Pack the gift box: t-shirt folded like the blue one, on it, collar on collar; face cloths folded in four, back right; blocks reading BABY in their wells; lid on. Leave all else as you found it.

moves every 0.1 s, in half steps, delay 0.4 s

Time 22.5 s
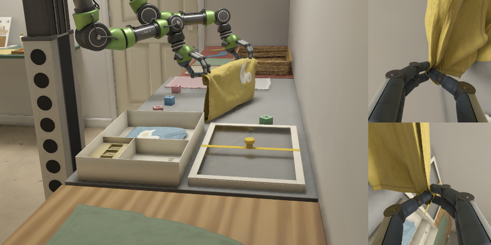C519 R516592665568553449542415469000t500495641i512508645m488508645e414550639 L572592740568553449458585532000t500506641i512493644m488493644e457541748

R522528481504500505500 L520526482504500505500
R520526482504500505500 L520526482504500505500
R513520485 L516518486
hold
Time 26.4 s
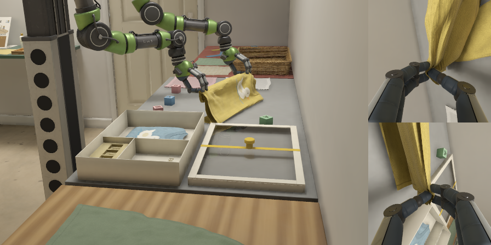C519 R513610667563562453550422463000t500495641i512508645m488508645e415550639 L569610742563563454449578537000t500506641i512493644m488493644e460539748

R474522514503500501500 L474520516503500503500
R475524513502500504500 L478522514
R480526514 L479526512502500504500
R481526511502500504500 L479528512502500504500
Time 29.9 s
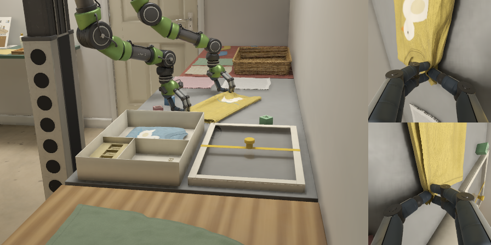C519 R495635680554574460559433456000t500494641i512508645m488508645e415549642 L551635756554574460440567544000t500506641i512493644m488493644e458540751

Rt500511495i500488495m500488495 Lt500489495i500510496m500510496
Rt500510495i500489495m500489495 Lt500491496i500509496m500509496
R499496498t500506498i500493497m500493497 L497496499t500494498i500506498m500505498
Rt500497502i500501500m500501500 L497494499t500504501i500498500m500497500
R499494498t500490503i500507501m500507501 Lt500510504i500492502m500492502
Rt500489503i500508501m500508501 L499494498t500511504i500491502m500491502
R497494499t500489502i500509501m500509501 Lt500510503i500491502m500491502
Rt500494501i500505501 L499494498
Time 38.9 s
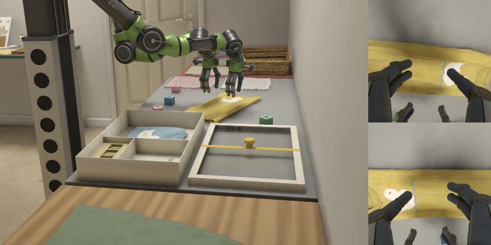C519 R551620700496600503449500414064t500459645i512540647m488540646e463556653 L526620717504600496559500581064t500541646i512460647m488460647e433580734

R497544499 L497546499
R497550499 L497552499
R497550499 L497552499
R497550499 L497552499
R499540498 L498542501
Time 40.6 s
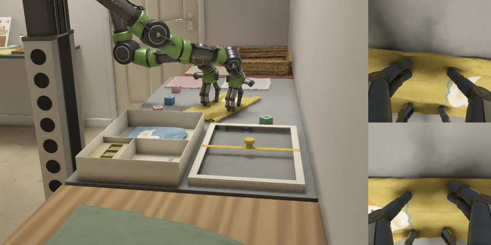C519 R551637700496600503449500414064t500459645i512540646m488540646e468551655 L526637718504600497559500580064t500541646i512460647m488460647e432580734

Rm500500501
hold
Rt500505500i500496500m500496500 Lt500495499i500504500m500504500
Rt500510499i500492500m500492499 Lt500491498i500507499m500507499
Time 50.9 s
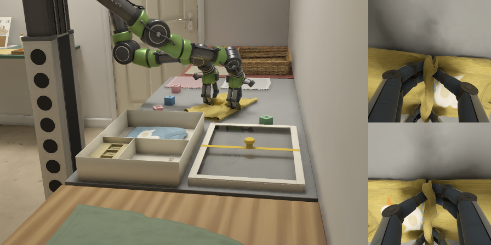C519 R551637700496600503449500414003t500491642i512511644m488511645e468551655 L526637718504600496559500581004t500511643i512489645m488490645e432581734

R497440499 L498440501
R497436499 L498436501
R497434499 L497436499
R497434499 L497434499
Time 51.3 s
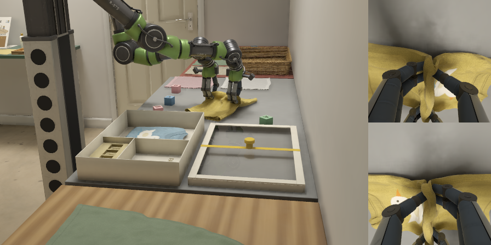C519 R551629700496600503449500414003t500491642i512511644m488511645e464555654 L526629717505600496559500581004t500511643i512489645m488490645e432580734

R497434499 L497434499
R497434499 L499434498
R497434499 L499434498
R497434499 L499434498
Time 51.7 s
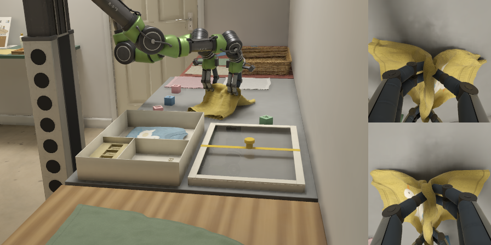C519 R551621700496600503449500414003t500491642i512511644m488511645e463556653 L526621718505600496559500581004t500511643i512489645m488490645e433580734

R497434499 L497434499
R496436495 L494436496500502500500
R491436491 L492438493
R488438488500502500500 L490440492500504500500
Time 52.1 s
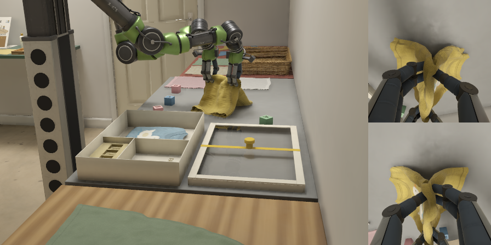C519 R551610700496600503449500414003t500491643i512511644m488511645e462557653 L526610718505600496559500581004t500511643i512489645m488490645e435580733

R487440486 L489440490500504500500
R485440487 L489440490500504500500
R485440487 L489440490500504500500
R485440487 L489440490499504498500
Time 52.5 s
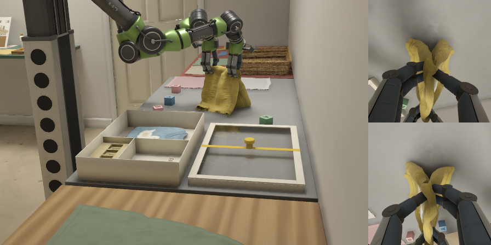C519 R550601699496600503449500414003t500491643i512511644m488511645e463556653 L526601717505600496560500580004t500511643i512489645m488490645e438579732

R487440486500502500500 L489440490499504498500
R487440486 L489440490499504498500
R487444486 L489444490500504500500
R491458489 L490458493
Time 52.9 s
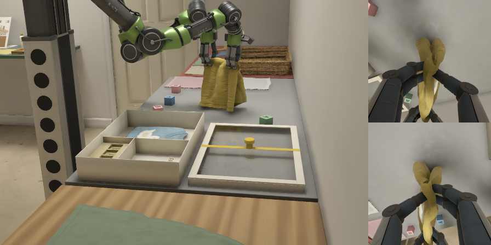C519 R548591697496600503449501414003t500491643i512511644m488511645e462557652 L525591716505600496561500579004t500511643i512489645m488490645e441578731

L494476496500502500500
hold
L497496499
hold
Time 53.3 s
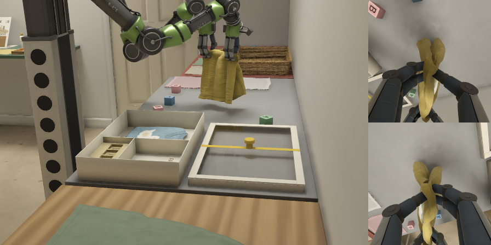C519 R547582695496600503448501415003t500491643i512511644m488511645e463557652 L523582714505600495563500578004t500511643i512489645m488490645e444577729

hold
hold
hold
hold
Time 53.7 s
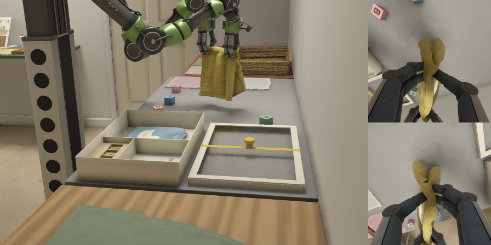C519 R546579695496600503448501415003t500491643i512511644m488511645e463556652 L523579714505600495564500577004t500511643i512489645m488490645e445576728

hold
hold
hold
hold
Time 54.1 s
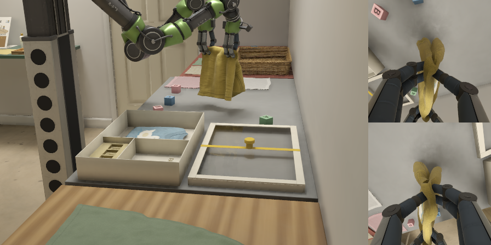C519 R546579695496600503448500415003t500491643i512511644m488511645e463556652 L523579714505600495564500577004t500511643i512489645m488490645e445576728

hold
hold
hold
hold
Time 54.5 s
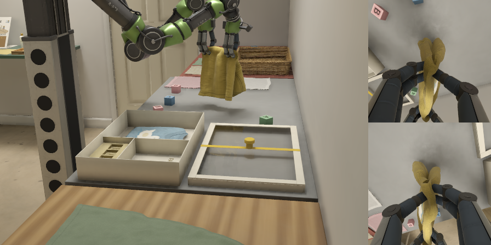C519 R546579695496600503448500415003t500491643i512511644m488511645e463556652 L523579714505600495564500577004t500511643i512489645m488490645e445576728

hold
hold
hold
R487490482500504500500 L493492485500506500500
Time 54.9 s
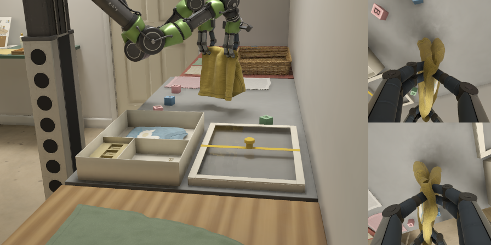C519 R546579695496600503448500415003t500491643i512511644m488511645e463556652 L523579714505600495564500577004t500511643i512489645m488490645e445576728

R478484466500508500500 L488484473499510498500
R471478450500512500500 L484478461499516498500
R468476444500512500500 L480476456499516498500
R467476442500512500500 L479476454499518498500
R467476442500512500500 L479476454500518500500
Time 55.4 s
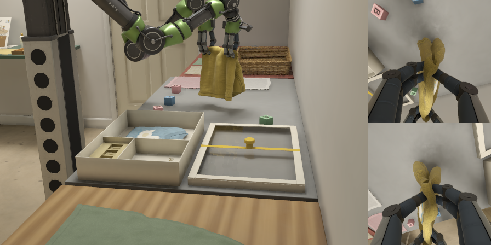C519 R546579694496600503448500415003t500491643i512511644m488511645e463556652 L523579714505600495564500577004t500511643i512489645m488490645e445576728

R467476442500514500500 L482476455500518500500
R468476444500514500500 L482476455500518500500
R468476444500514500500 L482476455497516499500
R468476444500512500500 L479476454497518499500
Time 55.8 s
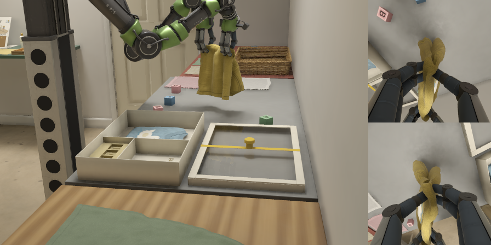C519 R542576687496600503443501418003t500491643i512511644m488511645e460560648 L520576708506600494570500571004t500511643i512489645m488490645e445576726

R468476444500512500500 L480476456497518499500
R467476442500512500500 L480476456499518498500
R467482442500514500500 L483482453500518500500
R467488442500516500500 L484488450500518500500
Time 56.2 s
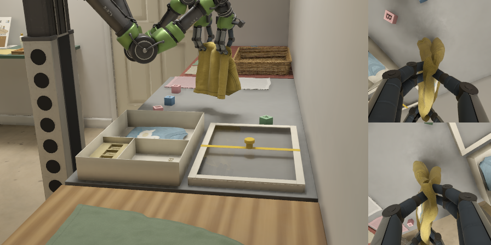C519 R537573678497600504437501423003t500491643i512511644m488511645e457563644 L518572701505600494576500564004t500511643i512489645m488490645e446575723

R467494442500518500500 L485494448500518500500
R467496442500518500500 L485496448500518500500
R466498441498518501500 L485498448500518500500
R466498441498518501500 L485498448500518500500
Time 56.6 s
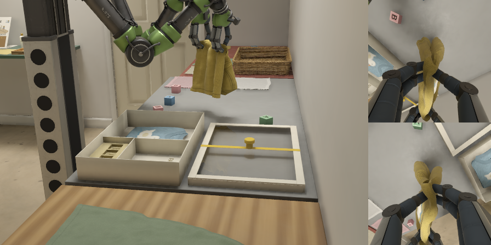C519 R533569669497600504432501427003t500491642i512511644m488511645e454566641 L515569694505600493582500557004t500511643i512489645m488490645e446575720

R466498441498518501500 L486498449500518500500
R467498442500518500500 L486498449497518499500
R467498442500518500500 L486498449497518499500
R467498442500520500500 L483498448500518500500
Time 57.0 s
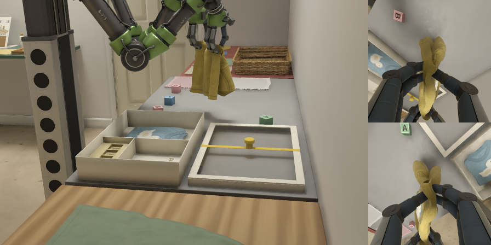C519 R528568660498600505425502434003t500491642i512511644m488511645e450569637 L513568686504600493587500549004t500510643i512489645m488490645e446574717

R467498442500520500500 L483498448500518500500
R467498442500518500500 L485498448500520500500
R467496442500518500500 L486498449500520500500
R467498442498518501500 L486498449500520500500
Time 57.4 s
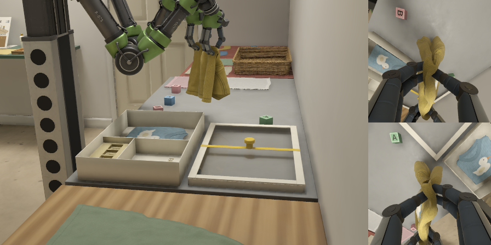C519 R523568652498600505420501440003t500491642i512511644m488511645e446571634 L511568678504600492591500541004t500510643i512489645m488490645e446573714

R467498442498518501500 L486498449500518500500
R468498444498518501500 L486496449497518499500
R468498444500518500500 L486496449497518499500
R468496444500518500500 L484498450497518499500
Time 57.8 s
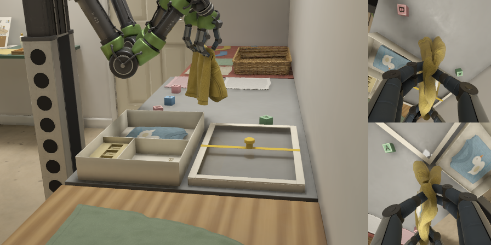C519 R518568642499600505414502450003t500491642i512511644m488511645e442573630 L509568669503600492595500531004t500510643i512489645m488490645e446572711

R467496442500518500500 L484498450500518500500
R467498442498518501500 L486498449500518500500
R467498442498518501500 L485498448500518500500
R467498442498520501500 L486498449500518500500
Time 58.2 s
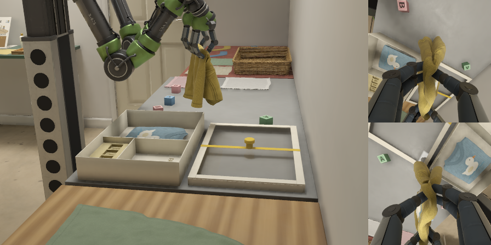C519 R513568633499600505409501458003t500491642i512511644m488511645e438575628 L507568661502600491598500521004t500510642i512489645m488490645e446571708

R468498444500518500500 L486498449500518500500
R467500447500518500500 L486498449500518500500
R467500447500518500500 L485498448497518499500
R468500449498518501500 L485500448497518499500
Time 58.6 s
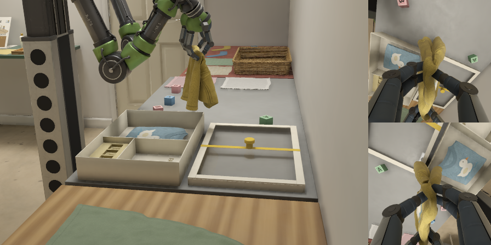C519 R509568623499600505405501467003t500491642i512511644m488511645e435576625 L505568653501600491599500512003t500510642i512489645m488490645e445570705

R468500449498516501500 L485500448497518499500
R468500449498516501500 L487500447500518500500
R467500447500516500500 L487500447500516500500
R469500446500518500500 L487502447500516500500
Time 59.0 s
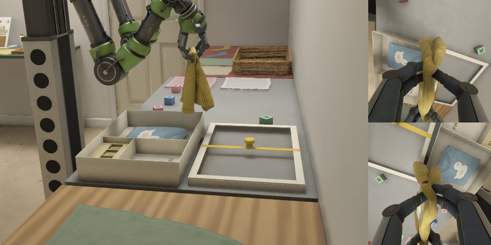C519 R504568615500600505403501477003t500491642i512511644m488511645e431577623 L503568645500600492600500502003t500510642i512489645m488490645e445568701

R470500448500518500500 L487500447500516500500
R471500450500516500500 L486500449499516498500
R472508458498514501500 L486508456500514500500m500515493
R478514466498510501500 L488516464497512499500t500482491
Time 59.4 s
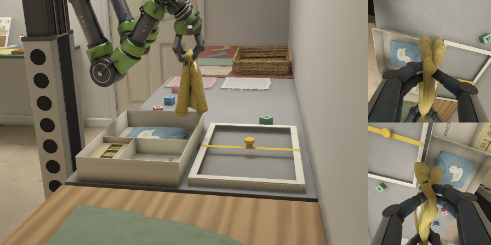C519 R499568606500600505401501486003t500491642i512511644m488511645e428578621 L501568636499600491600500493003t500510642i512489645m488490645e445566698

R481522473498508501500 L489522472498510501500
R486522478500506500500 L492524477
R489516485 L493516485
R492510493500504500500 Li500516493
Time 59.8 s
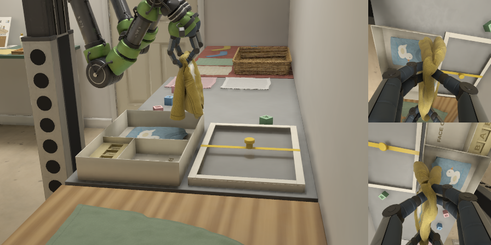C519 R495569598501600505400501494003t500491642i512511644m488511645e426578619 L499569628499600492599500485003t500510642i512489645m488490645e445564694

L497502497499502498500
hold
hold
L497498503500500500500
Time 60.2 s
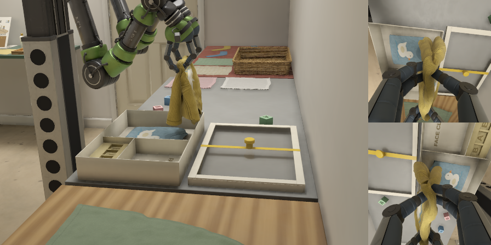C519 R493572594500600505400501498003t500491642i512511644m488511645e423579619 L498572623498600491598500481003t500510642i512488645m488490645e444564693

hold
hold
hold
R498498505
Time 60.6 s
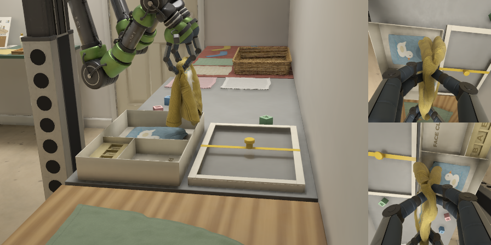C519 R492573593500600505400500499003t500491642i512511644m488511645e422579620 L498573623498600491598500480003t500510642i512488645m488490645e444564693

hold
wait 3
R501498502 L501498502
R503498501 L503498501 B498500500
R507498501 L507498501 B496500500
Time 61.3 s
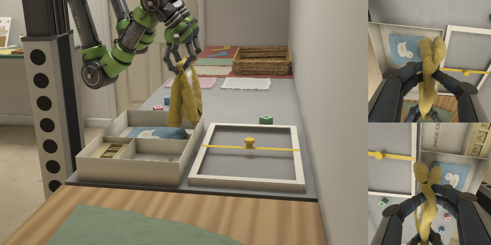C519 R492573594500600505400500499003t500491642i512511644m488511645e422579620 L498573623498600491598500480003t500510642i512488645m488490645e444564693

R509496500 L509498500 B494500500
R512496501 L513498501 B493500500
R518496501 L518498501 B491500500
R524498500 L524498500 B490500500
R528498498 L528498498 B488500500
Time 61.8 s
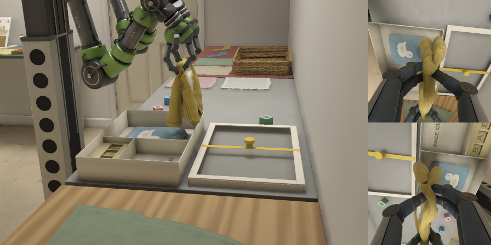C519 R492573594500600505400500499003t500491642i512511644m488511645e421579620 L498573623498600491598500480003t500510642i512488645m488490645e444564693

R531498497 L532498499 B487500500
R534498498499500498500 L534498498 B486500500
R537498499 L537498499 B485500500
R540498497 L540498497 B484500500
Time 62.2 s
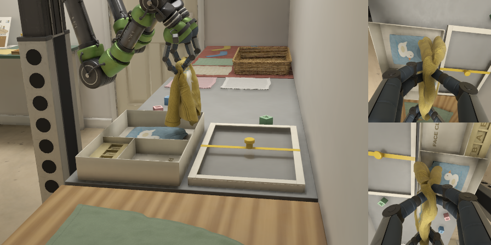C519 R492573594500600505400500499003t500491642i512511644m488511645e420579619 L497573623498600491598500480003t500510642i512488645m488490645e442563693

R541498499 L543498498 B483500500
R542498496 L542498496 B483500500
R543498498 L543498498 B483500500
R542498496 L543498498 B483500500
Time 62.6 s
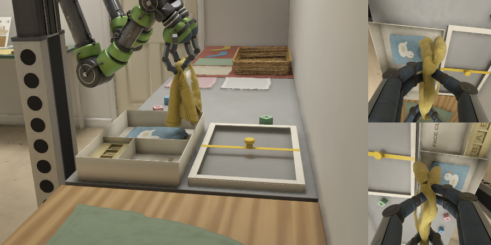C519 R491573594501600505400501499003t500491642i512511644m488511645e418577619 L497573623498600492598500480003t500510642i512488645m488490645e439561693

R543498498 L543498498 B484500500
R540498497 L540498497 B484500500
R539498498 L539498498 B485500500
R537496499 L537498499 B486500500
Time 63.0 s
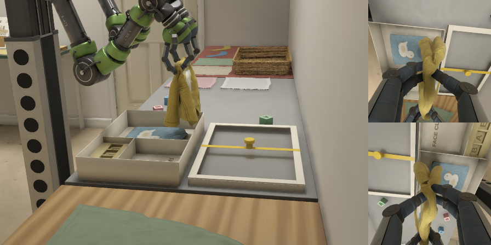C519 R491573594501600505400501499003t500491642i512511644m488511645e416576618 L497573623498600491598500480003t500510642i512488645m488490645e435559692

R534496498 L532498499 B487500500
R532496499 L532498499 B488500500
R528498498 L529498500 B489500500
R522498501 L524498500 B491500500
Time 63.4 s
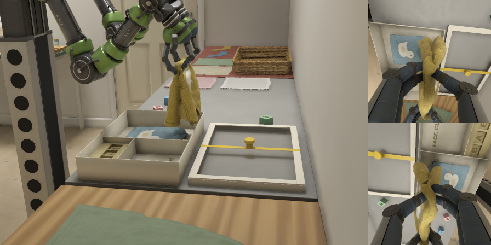C519 R491573594501600505400501499003t500491642i512511644m488511645e413574618 L497573623498600491598500480003t500510642i512488645m488490645e432556692

R520498500 L520498500 B493500500
R515498500 L513498501 B495500500
L509498500 B497500500
R505498502 L505498502
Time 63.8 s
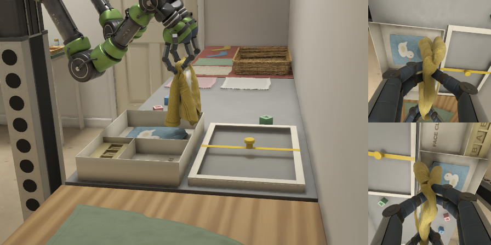C519 R491573594501600505400501499003t500491642i512511644m488511645e412572618 L497573623498600491598500480003t500510642i512488645m488490645e430553692

hold
hold
hold
hold
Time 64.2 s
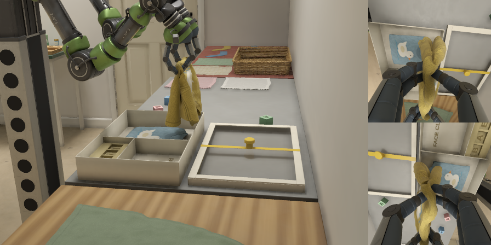C519 R492573594501600505400501499003t500491642i512511644m488511645e412571617 L498573623498600491598500480003t500510642i512488645m488490645e429552691

hold
hold
hold
hold
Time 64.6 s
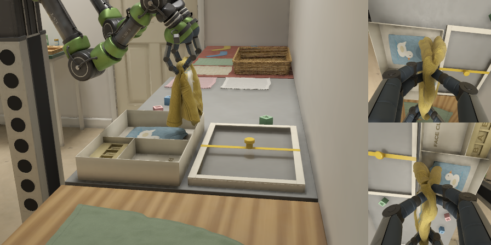C519 R492573594501600505400501499003t500491642i512511644m488511645e412571617 L498573623498600491598500480003t500510642i512488645m488490645e430551691

hold
R511496500 L511496500
R523494498500498500500 L523494498
R535492495 L535492495
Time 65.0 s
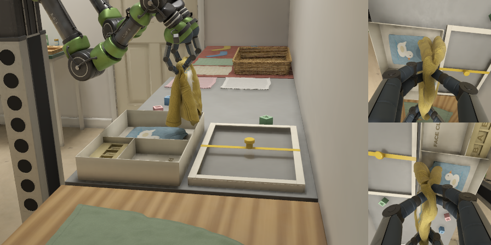C519 R492573594501600505400501499003t500491642i512511644m488511645e412571617 L498573623498600491598500480003t500510642i512488645m488490645e430551691

R541492494 L541492494
R541492494500498500500 L541492494
R541490494499498498500 L541490494
R540490495 L540490495
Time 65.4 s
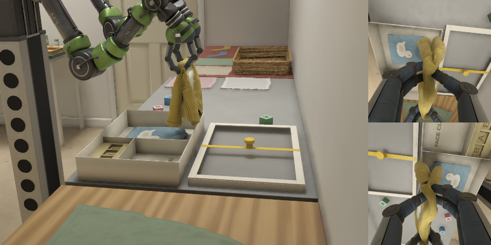C519 R494573593501600505400501499003t500491642i512511644m488511645e413570617 L499573622498600491598500480003t500510642i512488645m488490645e430550691

R539490493499498498500 L540490495
R539490493 L540490495
R541492494499496498500 L541492494
R540498495 L540498495
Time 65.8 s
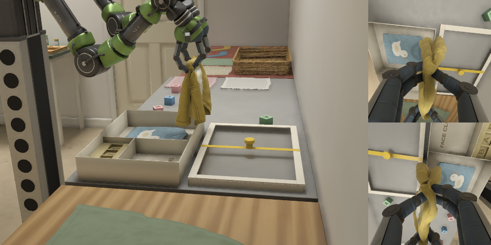C519 R501572592501600505400501498003t500491642i512511644m488511645e418567615 L507572621498600491598500480003t500510642i512488645m488490645e435546689

R540504495 L537504494
R535510495 L535510495
R535512495 L535512495
R535514495 L536512497
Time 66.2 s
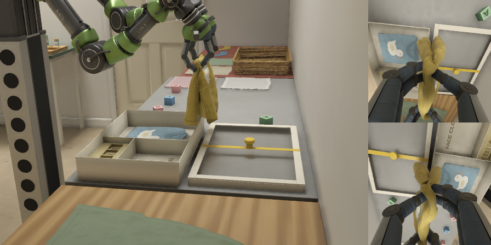C519 R508571590501600505400501496003t500491642i512511644m488511645e422564614 L514571620498600491598500480003t500510642i512488645m488490645e439540688

R533516496 L533514496
R525522497 L525522497
R513530499 L513532499
R503538501 L503538503
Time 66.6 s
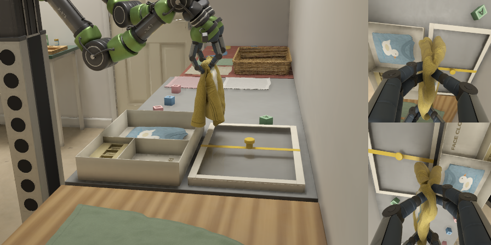C519 R514573589501600505400501495003t500491642i512511644m488511645e426562613 L520572618498600492598500480003t500510642i512488645m488490645e442535687

R496540502 L495540504
R485532505 L484532507
R475522507 L473524508
R465516509 L463516510
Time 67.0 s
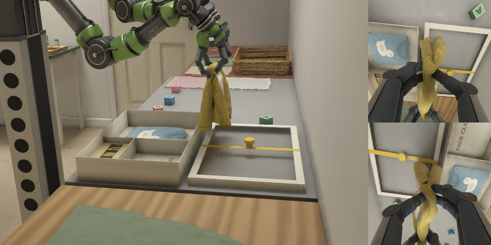C519 R518577589501600505400501495003t500491642i512511644m488511645e427560613 L524576617498600491598500480003t500510642i512488645m488490645e445530686

R458512510 L457512511
R455510512 L455510512
R452510511 L453510513
R450510512501500502500 L451510513
